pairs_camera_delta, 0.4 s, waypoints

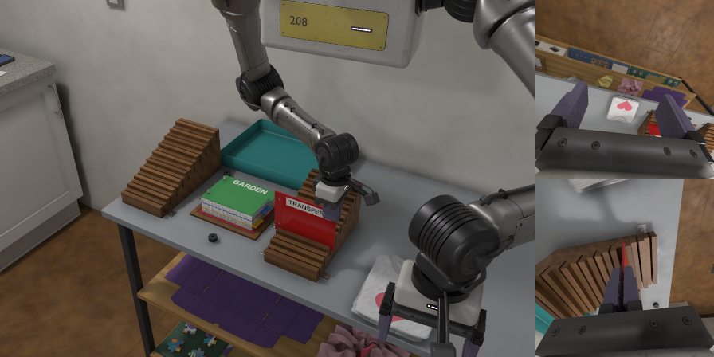R 153 83 1234, 1 82 58, -51 50 -70, 3. L 206 207 675, 0 82 57, -92 -23 33, 94. Base. Camera 943, 0 -82 -57

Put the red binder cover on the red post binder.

R: position x=-15 y=-50 z=-10 rotation rx=-10.1 ry=-3.4 rz=+4.8 grip=-3 | L: position x=+0 y=+0 z=+0 | base forward=+0 left=+0 turn_left=+0.0
